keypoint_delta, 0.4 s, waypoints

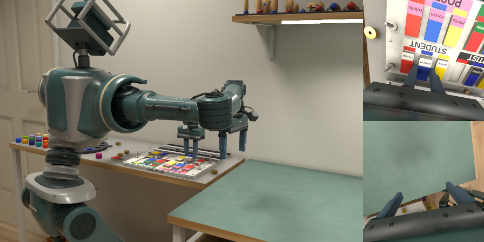R 176 352 1258, 1 100 0, -63 0 -77, 110. L 43 468 1617, 0 100 0, -86 0 51, 29. Base. Camera 514, 0 19 98, 100 -1 0

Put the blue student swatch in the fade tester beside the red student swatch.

R500500500 L499516500508500495494499503 B500500500
